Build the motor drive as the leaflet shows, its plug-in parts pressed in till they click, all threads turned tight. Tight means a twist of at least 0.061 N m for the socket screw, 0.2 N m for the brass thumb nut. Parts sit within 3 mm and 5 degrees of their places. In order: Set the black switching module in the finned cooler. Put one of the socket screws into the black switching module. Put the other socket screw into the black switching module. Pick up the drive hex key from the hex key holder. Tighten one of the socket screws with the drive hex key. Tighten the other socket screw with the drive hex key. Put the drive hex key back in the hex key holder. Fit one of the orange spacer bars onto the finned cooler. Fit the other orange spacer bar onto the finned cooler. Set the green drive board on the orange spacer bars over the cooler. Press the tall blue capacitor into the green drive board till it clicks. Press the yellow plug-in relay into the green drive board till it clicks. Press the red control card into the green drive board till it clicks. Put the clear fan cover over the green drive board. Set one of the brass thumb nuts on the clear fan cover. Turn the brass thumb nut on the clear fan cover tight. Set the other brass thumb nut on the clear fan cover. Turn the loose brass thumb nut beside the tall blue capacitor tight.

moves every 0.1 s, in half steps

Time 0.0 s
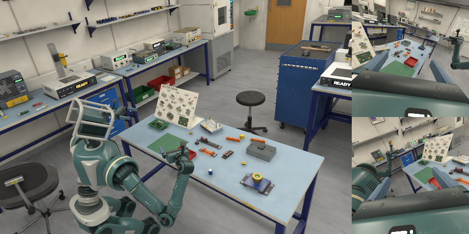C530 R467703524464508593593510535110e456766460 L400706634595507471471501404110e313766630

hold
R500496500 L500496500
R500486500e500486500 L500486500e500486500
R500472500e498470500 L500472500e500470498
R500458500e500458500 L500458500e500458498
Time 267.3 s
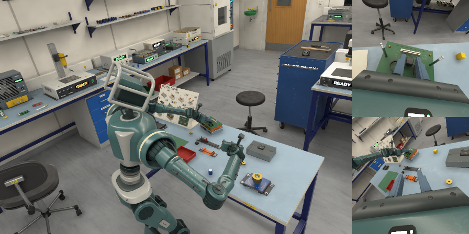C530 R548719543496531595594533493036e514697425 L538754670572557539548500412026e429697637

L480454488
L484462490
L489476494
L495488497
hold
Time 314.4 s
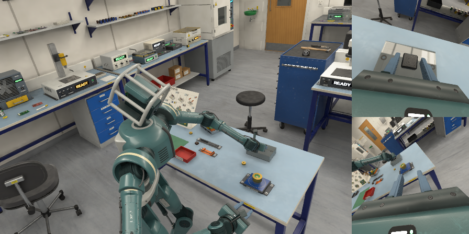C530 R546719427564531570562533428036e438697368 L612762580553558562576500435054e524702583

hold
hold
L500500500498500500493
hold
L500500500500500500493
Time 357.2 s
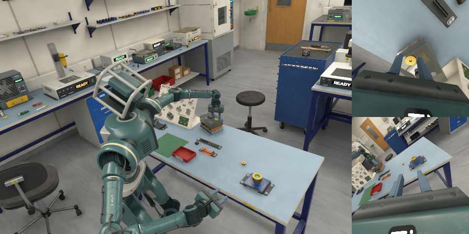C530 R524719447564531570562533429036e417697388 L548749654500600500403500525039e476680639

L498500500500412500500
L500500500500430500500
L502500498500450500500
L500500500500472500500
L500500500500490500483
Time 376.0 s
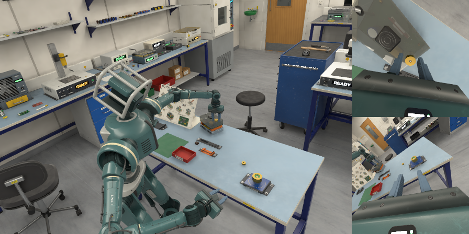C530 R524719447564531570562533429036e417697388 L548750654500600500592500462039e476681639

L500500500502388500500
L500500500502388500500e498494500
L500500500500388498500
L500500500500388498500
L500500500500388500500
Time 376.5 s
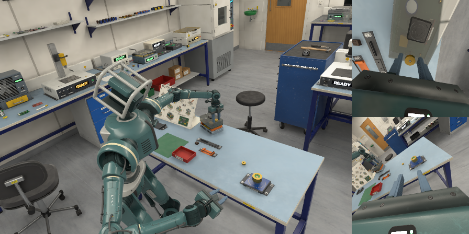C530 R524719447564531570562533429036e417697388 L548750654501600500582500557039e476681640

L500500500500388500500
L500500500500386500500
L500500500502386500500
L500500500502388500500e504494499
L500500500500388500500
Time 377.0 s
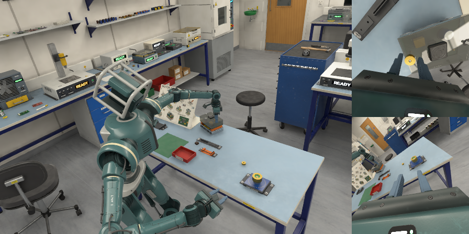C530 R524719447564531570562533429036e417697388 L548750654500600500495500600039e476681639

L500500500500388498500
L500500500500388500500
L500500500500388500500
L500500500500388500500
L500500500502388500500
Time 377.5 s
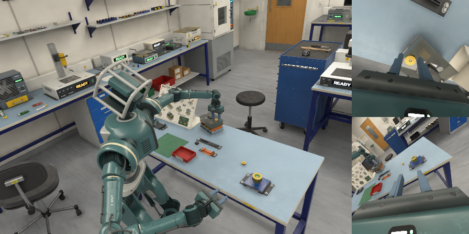C530 R524719447564531570562533429036e417697388 L548750654500600500418500558039e476681639

L500500500502386500500
L500500498502386498500
L500500500500388498500e500492502
L500500500500388498500
L500500500500388498500
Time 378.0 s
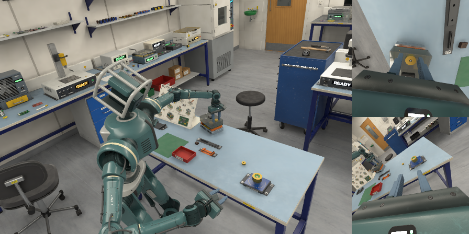C530 R524719447564531570562533429036e417697388 L548750654500600500412500453039e476680639

L500500500500390500500
L500500502500398500500
L500500500502412500500
L498500500502430500500
L500500500500448500500
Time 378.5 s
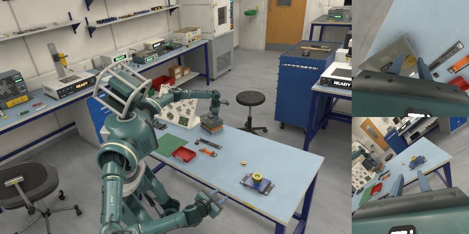C530 R524719447564531570562533429036e417697388 L548750654500600500476500403039e476681639

L500500500500472500500
L500500500500490500462
hold
L500500500
hold
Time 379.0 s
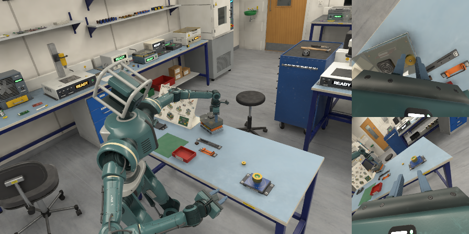C530 R524719447564531570562533429036e417697388 L548750654500600500489500401026e476681639

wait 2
L500510500
L500518500500502500500
L500520500500514500500
L500520500500532500500
L500520500500550502500
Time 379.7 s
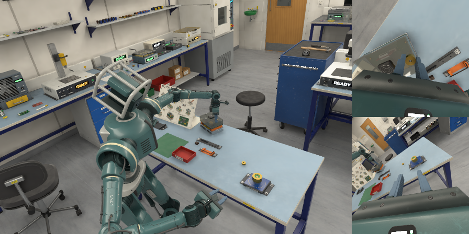C530 R524719447564531570562533429036e417697388 L548750654501600500483500401026e476681639

L500520502500562502500
L498518502502576502500
L500518502500588502500e500498498
L500518502500594502500
L500518502500592502500
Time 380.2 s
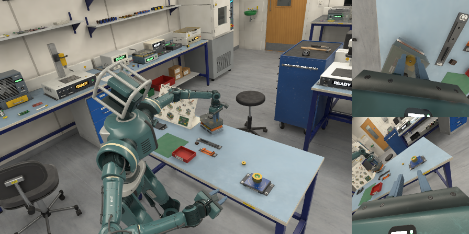C530 R524719447564531570562533429036e417697388 L548750654501600500423500436024e476681639

L500518502500584502500
L500518502500574502500
L500518502500560502500
L500518502500546502500
L500518502500528502500
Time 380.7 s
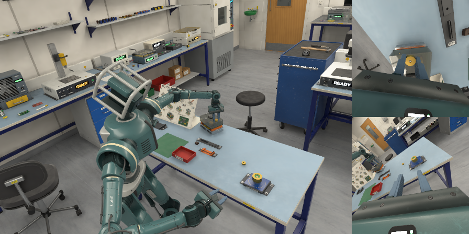C530 R524719447564531570562533429036e417697388 L548750654501600500401501485024e476681639

hold
hold
hold
hold
L500518502500544502500
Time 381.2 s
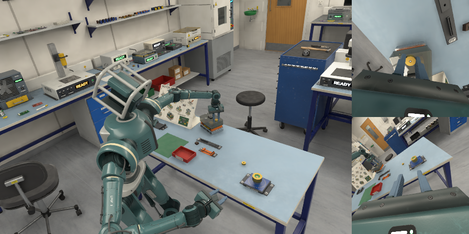C530 R524719447564531570562533429036e417697388 L548750654501600500400501495024e476681639

L500518502500580502500
L500518502500566502500
hold
hold
hold
hold
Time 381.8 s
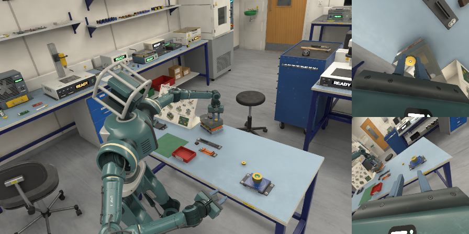C530 R524719447564531570562533429036e417697388 L548750654501600500405501530024e476681639

L500518502500530502500
L500518502500552502500
L500518502500544502500
hold
hold
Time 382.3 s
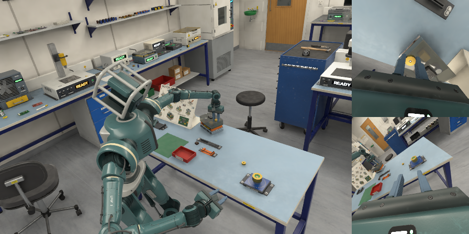C530 R524719447564531570562533429036e417697388 L548750654501600500415501552024e476682639

hold
hold
L500518502500530502500
L500518502500552502500e505498497
L500518502500544502500
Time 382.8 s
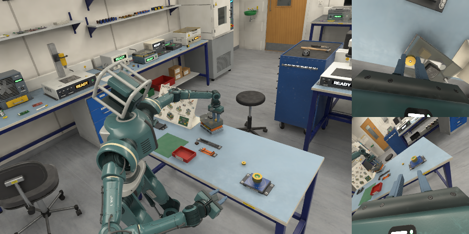C530 R524719447564531570562533429036e417697388 L548750654501600500428500569024e476681639

hold
hold
hold
hold
L500510500500502500500
L500502500500500500512
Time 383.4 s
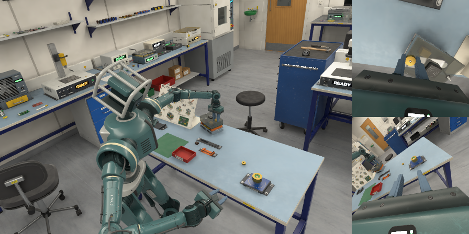C530 R524719447564531570562533429036e417697388 L548750654501600500430500572024e476681639

L500500498
hold
L500500498
L500498500
L500484500
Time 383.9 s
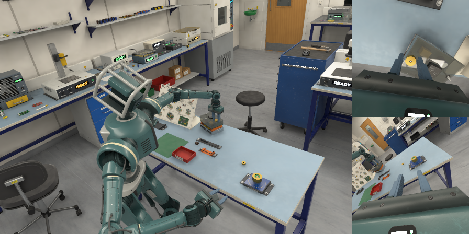C530 R524719447564531570562533429036e417697388 L548750654500600500430500572036e476680639

L500468500
L500456500
L500456500
L500464500
L500476500
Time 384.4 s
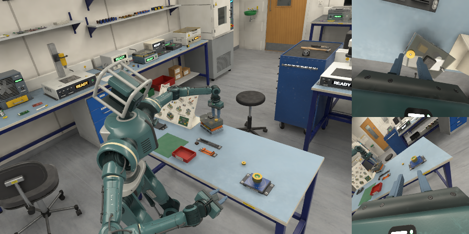C530 R524719447564531570562533429036e417697388 L548741654501600500430501572036e474678641

L500488500
hold
hold
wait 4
L500518500
L500534500
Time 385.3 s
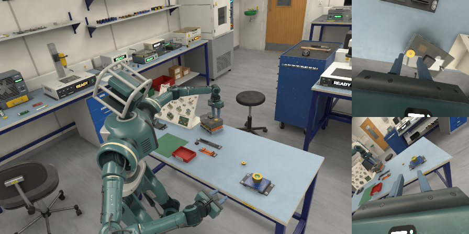C530 R524719447564531570562533429036e417697388 L548739654501600500430501572036e474678641

L500540500
L500536500
L500530500
L500524500
L500514500
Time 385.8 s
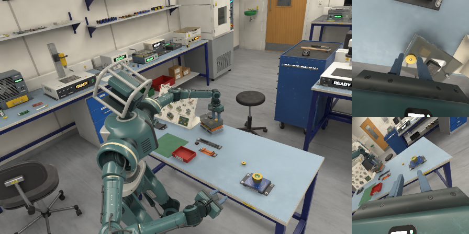C530 R524719447564531570562533429036e417697388 L548748654500600500430501572036e476680640

hold
hold
L500498500500500500493
hold
L500500500500500500493
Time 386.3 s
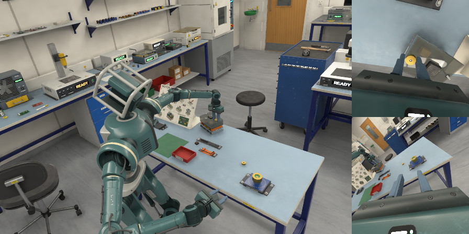C530 R524719447564531570562533429036e417697388 L548749654500600500430500572029e476680640

hold
L500500500500500500493
hold
L500500500500500500493
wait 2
L504500493
L507498487
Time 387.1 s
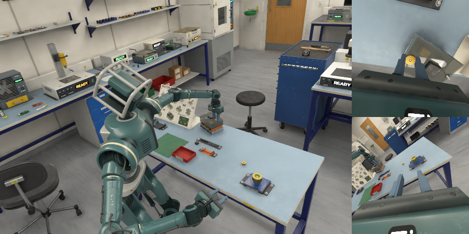C530 R524719447564531570562533429036e417697388 L548749654500600500430500571024e476680640

L511498478
L514498474500502500500
L514498474
L513498476
L513498476500502500500
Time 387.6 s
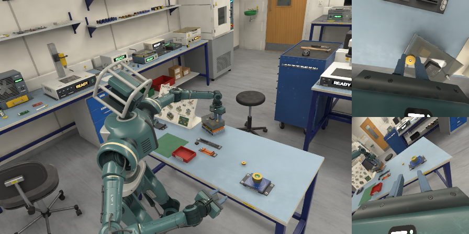C530 R524719448564531570562533429036e417697388 L551749649500600500430500572024e477681638

L513498476
L513498476
L510498480
L507498485
hold
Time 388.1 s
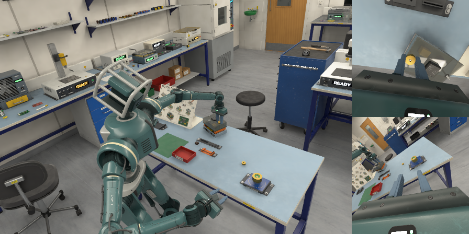C530 R524719448564531570562533429036e417697388 L553749645500600500431500572024e479682637

hold
hold
hold
L500500498
L500500500500502500514
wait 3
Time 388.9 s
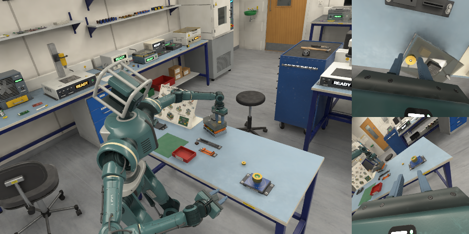C530 R524719447564531570562533429036e417697388 L553749644500600500431500573038e480682637

hold
L500486500
L500470500
L500456500
L500454500
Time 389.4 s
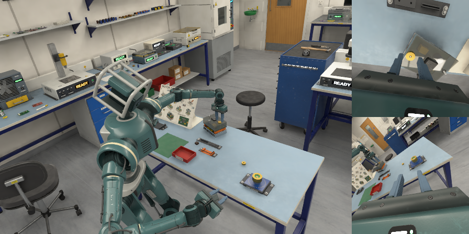C530 R524719447564531570562533429036e417697388 L553743645500600500431500573038e479680638

L500462500
L500474500
hold
hold
hold
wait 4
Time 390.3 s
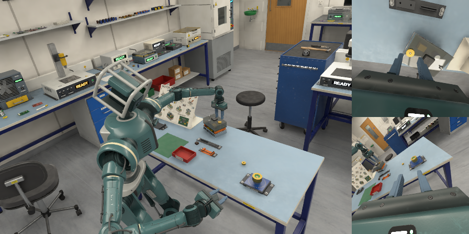C530 R524719447564531570562533429036e417697388 L553738645500600500432500573038e478679638

L507496477500504500500
L514492450500508500500e514496493
L522490421500512500500e523494486
L526490403500516500500
L529496392500518500500
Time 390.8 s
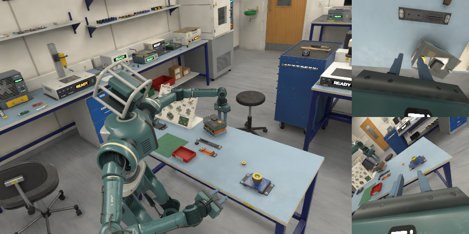C530 R524719447564531570562533429036e417697388 L556737633500600500436500577038e482678636

L529506392500518500500
L529516392498518500500
L528524395498518500500
L526530395500518500500
L526532395500518500503
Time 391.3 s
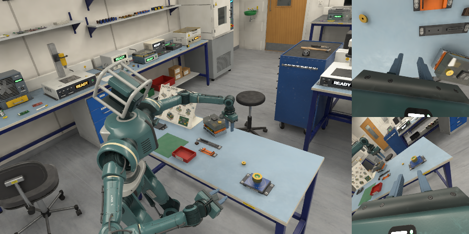C530 R524719447564531570562533429036e417697388 L564740605500600500450500586038e493682625

L528534395500518500500e547514440
L527534397500516500500
L527538399500516500500
L525546401500516500500
L526554405500516500500
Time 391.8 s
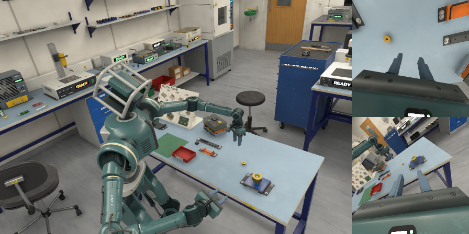C530 R524719447564531570562533429036e417697388 L572750576500600501465499594041e505687608

L523558411498516500500
L520554422498514500500
L517546436500512498500
L512532453500508498500
L506522471
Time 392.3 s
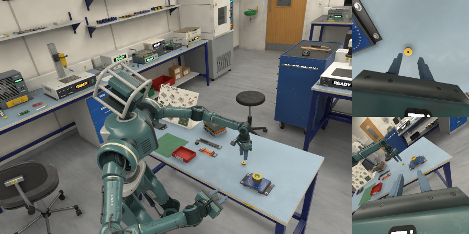C530 R524719447564531570562533429036e417697388 L577763557500600500476500597041e510694588

L505510487500502500500
hold
L500500500
L500500502
hold
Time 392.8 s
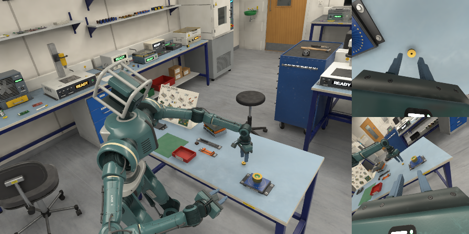C530 R524719447564531570562533429036e417697388 L577764555500600500477500597041e510694585

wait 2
L499516504
L499534506
L499544506
L502538502
L500532500
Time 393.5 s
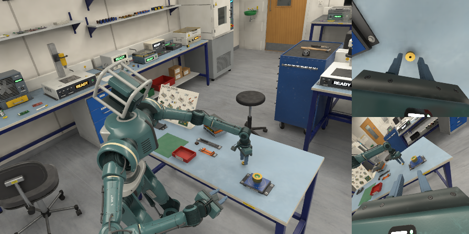C530 R524719447564531570562533429036e417697388 L577772556500600500477500597041e510698582

L500526500
L500514500
hold
hold
L500500500500500500493
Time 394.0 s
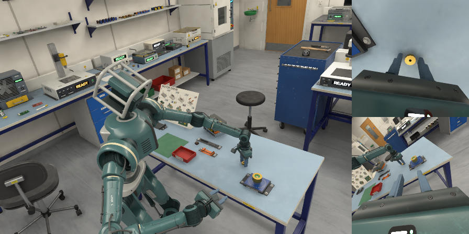C530 R524719447564531570562533429036e417697388 L577775556500600500477500597041e509699580

hold
L500500500500500500493
L500500500500500500493
L500500500500500500493
L500500500500500500493
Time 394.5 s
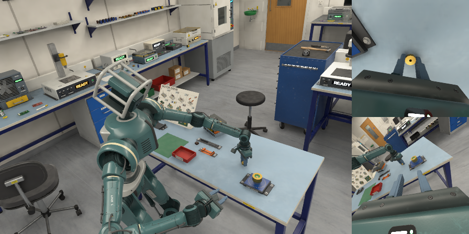C530 R524719447564531570562533429036e417697388 L577775556500600500477500597027e509699580

hold
L500500500500500500493
L500500500500500500504
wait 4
L500480502
L499458506500498500500e503476537
L493440523500496500500
L485436544500492500500
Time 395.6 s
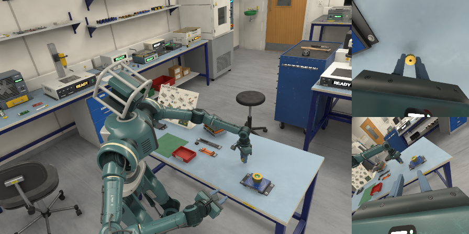C530 R524719447564531570562533429036e417697388 L576768558500600500476500597026e510695587

L480438567498488500500
L475444583500484500500
L471448590500484502500
L469450592500484502500
L470454594500482502500
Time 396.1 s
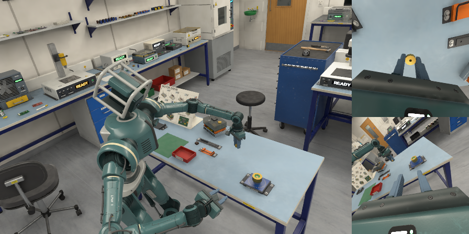C530 R524719447564531570562533429036e417697388 L570754579500600500463500593026e502689611

L470458594500482500500e459472571
L468462596500482500500e455468568
L468466597500482500500e457474561
L468470597500482502500
L470472598500482502500
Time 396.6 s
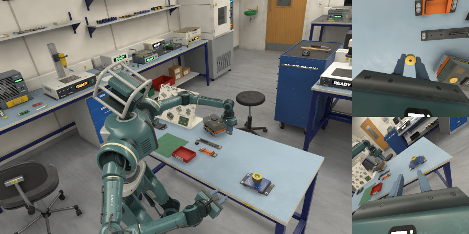C530 R524719447564531570562533429036e417697388 L562745601500600500450500587026e491683628

L467474599500482500500
L467474599502482500500
L467474599502482500500
L469474600500482500500
L467478601500482500500
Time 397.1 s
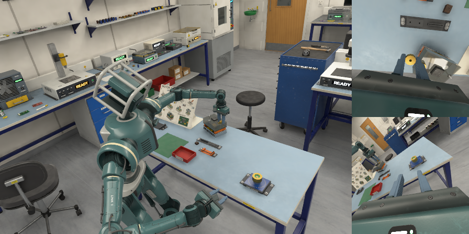C530 R524719447564531570562533429036e417697388 L553737630500600500435500576026e478678638

L467480601500482500500
L467486601500480502500
L467490601500480502500
L467498601502482500500
L467502601502482500500
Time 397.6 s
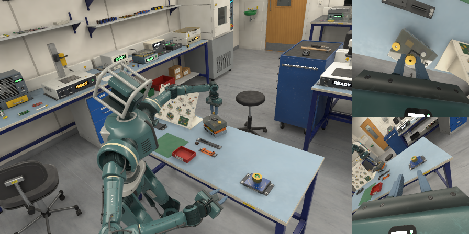C530 R524719447564531570562533429036e417697388 L544734656500600499423500564026e471676643

L470504596502482500500
L472506584500484500500
L482514558500490500500
L489522532502494500500
L495518513
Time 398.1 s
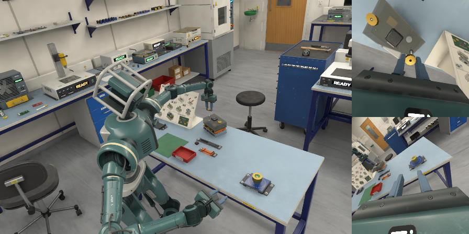C530 R524719447564531570562533429036e417697388 L538737674499600499416500555026e471677643

L499506504
hold
hold
hold
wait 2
L500518500
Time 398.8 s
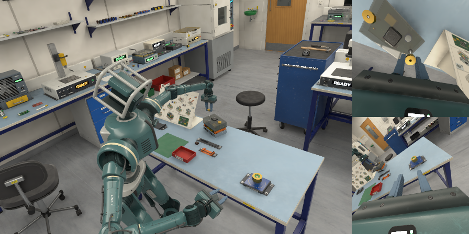C530 R524719447564531570562533429036e417697388 L538738675499600500416500554026e471677643

L500534500500500498500
L500540502
L500534500
L500524500
L500516500
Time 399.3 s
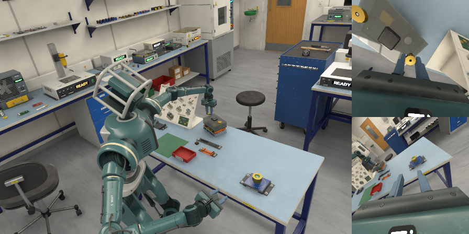C530 R524719447564531570562533429036e417697388 L538747675500600500416500554026e471679642

L500508500500498500500
hold
hold
hold
L500504500
L500508500
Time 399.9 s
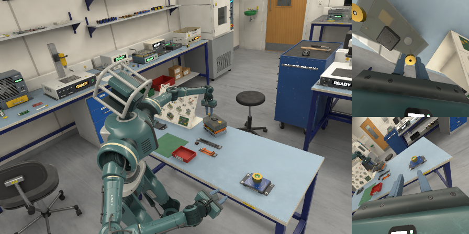C530 R524719447564531570562533429036e417697388 L538748675500600500416500554026e472680642

L500510500
L500508500
hold
hold
hold
L500502500500520500500
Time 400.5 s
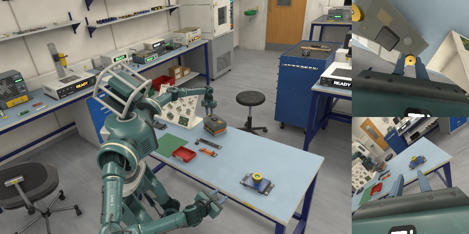C530 R524719447564531570562533429036e417697388 L538749675500600500416500554026e472680642

L500502500500540500500e502494500
L500502500500562500500
L500502500498580500500
L500502500498598500500
L500502500500610500500
